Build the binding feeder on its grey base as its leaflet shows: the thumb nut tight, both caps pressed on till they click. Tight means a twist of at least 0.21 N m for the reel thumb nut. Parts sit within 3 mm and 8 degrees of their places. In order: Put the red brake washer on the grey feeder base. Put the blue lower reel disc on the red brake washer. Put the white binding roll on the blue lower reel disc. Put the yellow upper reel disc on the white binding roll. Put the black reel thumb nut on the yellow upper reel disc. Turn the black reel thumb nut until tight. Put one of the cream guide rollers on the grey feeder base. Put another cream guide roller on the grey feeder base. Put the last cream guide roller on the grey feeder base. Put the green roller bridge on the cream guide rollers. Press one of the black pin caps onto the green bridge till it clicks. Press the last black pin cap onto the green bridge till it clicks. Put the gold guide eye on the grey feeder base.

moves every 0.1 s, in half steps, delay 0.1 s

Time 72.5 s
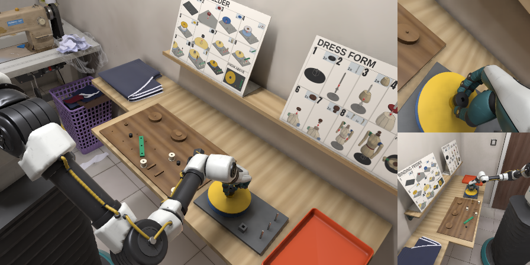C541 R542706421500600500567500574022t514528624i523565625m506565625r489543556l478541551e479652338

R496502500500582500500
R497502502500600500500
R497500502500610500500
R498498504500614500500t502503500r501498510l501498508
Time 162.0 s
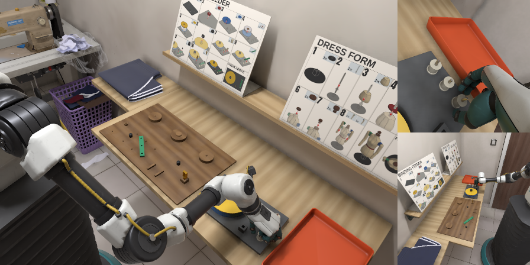C541 R566714386500600501595500467034t515522625i524571626m507572625r490541564l478539559e479656343

R497424499r500499501
R498436501
R497458502
R497478502r500500501
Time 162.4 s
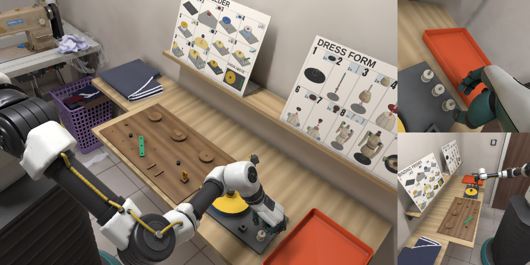C541 R566701386500600501595500467034t515522625i524571625m507572625r490540565l479539560e484646337

hold
hold
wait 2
Rt500499500i499502501m500499500
Rt500492501i498511502m499492496
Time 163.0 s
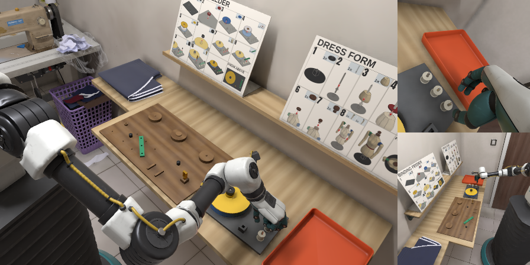C541 R566699386500600501595501467034t515522625i524571625m507572625r490540566l479539560e485643335

Rt500480501i496520502m498476477
Rt500472499i495528498m499475462
Rt500475497i494522497m501485462
Ri495514497m501495477
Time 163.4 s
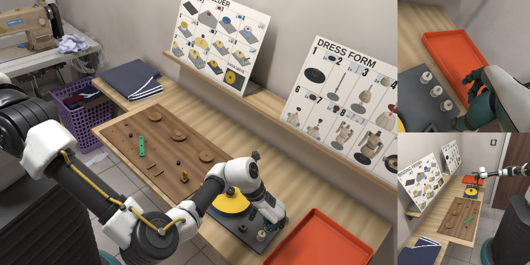C541 R566699386500600501595501467057t515499625i519597626m505546594r490540566l479539560e485643336

Rt501493498m501498490
Rm500499494
Rm500500495
hold
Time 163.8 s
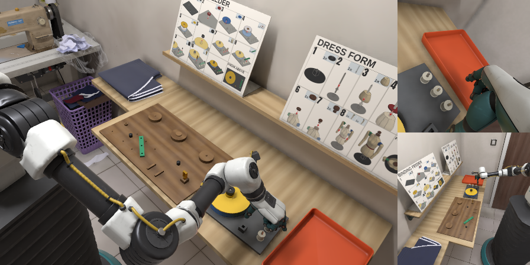C541 R566699386500600501595501467070t515488623i515604624m506543576r490540566l479539560e485643336

B500501500
B501506502
B502516505
B504528508
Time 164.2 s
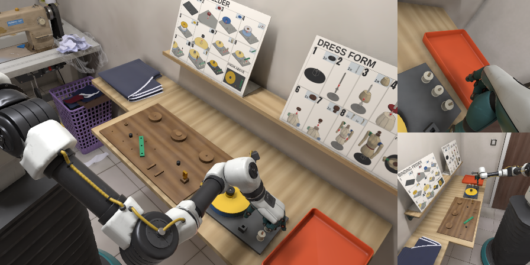C541 R565700387499600501595501468071t515488623i515604624m506543574r490540566l479539560e484643336

B505539511
B506549514
B507557516
B508562518
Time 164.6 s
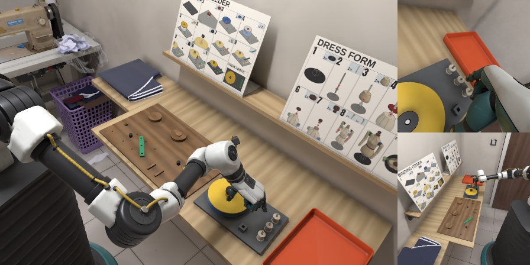C541 R553699402500600501596501471071t515488623i515604624m506543574r490540566l479539560e474642348

B509567520
B508568520
B508569520
B508567519
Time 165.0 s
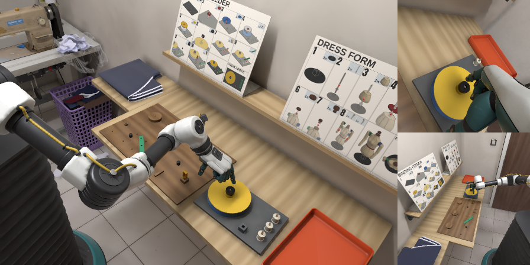C541 R528699431499600500597501476071t515488623i515604624m506543574r490540566l479539560e455643370

B508563518
B507558517
B506551515
B505541512
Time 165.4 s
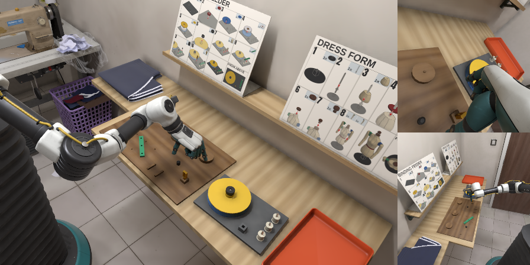C541 R505699454500600500598500482071t515488623i515604624m506543574r490540566l479539560e434643390

B504531509
B503519506
hold
hold
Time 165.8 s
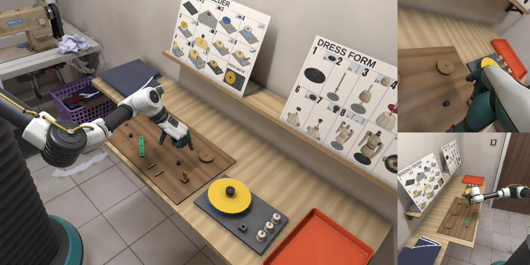C541 R494699464500600500599500484071t515488623i515604624m506543574r490540566l479539560e423643400

hold
hold
hold
hold
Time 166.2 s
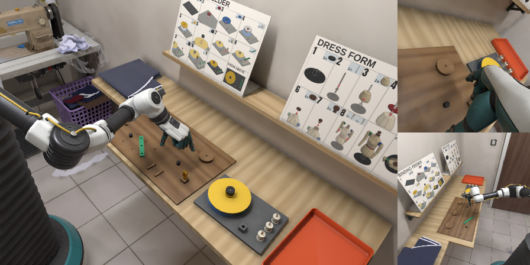C541 R495700463499600501599501484071t515488623i515604624m506543574r490540566l479539560e423643400

hold
hold
hold
hold
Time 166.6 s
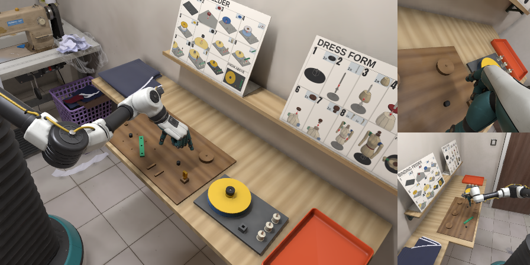C541 R494699464500600500599501484071t515488623i515604624m506543574r490540566l479539560e423643400

R481504511500496500500t500504502i500498501
R460510523500490500500t500516501i500488501
R433522540500482500500t500517498
R418530549499478498500i500488496
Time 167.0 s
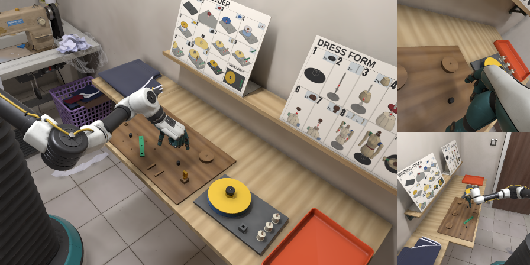C541 R490701466499600501599501488056t515498625i515596626m506543574r490540566l479539560e422644400

R408536557500476500500t500509491i500489488
R405538559500474500500t500511485i500488483
R406538561500474500500t501511487i501490487
R408538557500476500500t501511492i502490494
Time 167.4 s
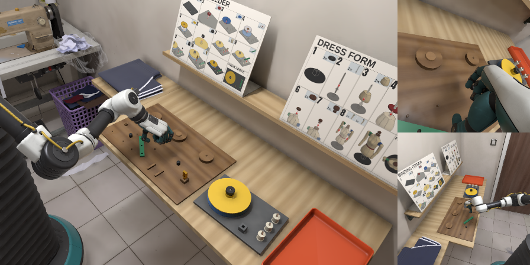C541 R473708476500600500600500504032t516514612i516579611m506543574r490540566l479539560e413657401

R420536550500480500500t499500499i500500501
R438536537500484500500t500504498i500497499m500500497r500500497l500500498
R464540521500490500500t500503499i500496499m500500501r500499500l500499500
R486542508t501504499m500500501r500500501
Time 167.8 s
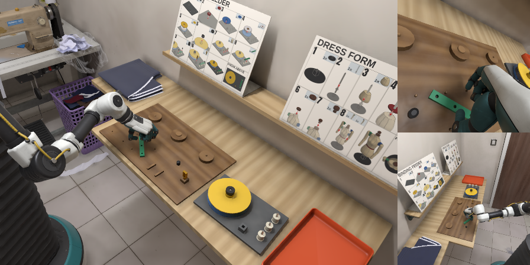C541 R459715485500600500599500517023t516520607i516574608m506543573r490540565l479539559e399671407

R497528502l500500501
R500512500t500498500
Rt500501499i501497499m500500498r500500498l500501498
Rt500500499i500499500m500500499r500500499l501500500
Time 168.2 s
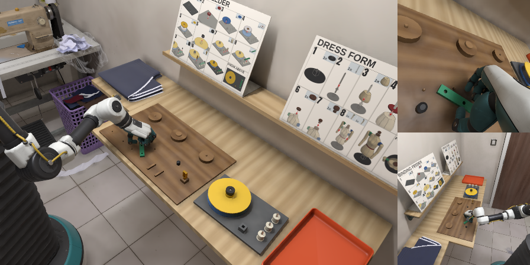C541 R458720485500600500598500518020t517522606i517570608m506543574r490540566l478539560e395674409

Rt500503499i500498499m500500498r500500498l501500499
R498504501t500501501i499502501m500500501r500500501l500500501
R496516500
R496522500t501504501i501496501l500500501
R496514500t501505500i501495500
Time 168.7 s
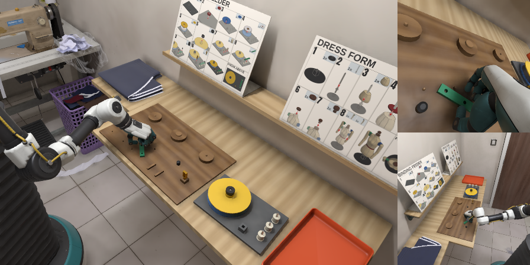C541 R458722485500600500598500517017t517524606i517569608m506543574r490540566l478539559e394674409

Ri501495500
Rt500503500i500495500
R498498501i500495500
Rt500502500i500495500
